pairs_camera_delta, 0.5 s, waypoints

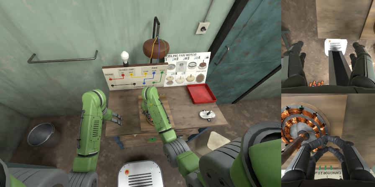R 49 135 821, -1 53 85, -99 8 -6, 0, tips 18 -5 146, 18 3 146, -18 6 147, -18 -6 147. L -196 177 664, 0 60 80, 99 -9 7, 126, tips 18 74 147, 18 -74 147, -18 -74 147, -18 74 147. Base. Camera 825, 0 -60 -80

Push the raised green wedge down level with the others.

R: position x=+0 y=+11 z=+12 rotation rx=-0.3 ry=+0.1 rz=+0.1 grip=+1 thumb thumb_x=+0 thumb_y=+5 thumb_z=-2 index index_x=+0 index_y=-7 index_z=-3 middle middle_x=+0 middle_y=-9 middle_z=-4 ring ring_x=+0 ring_y=+10 ring_z=-4 | L: position x=+0 y=-1 z=+0 | base forward=+1 left=-1 turn_left=+0.0
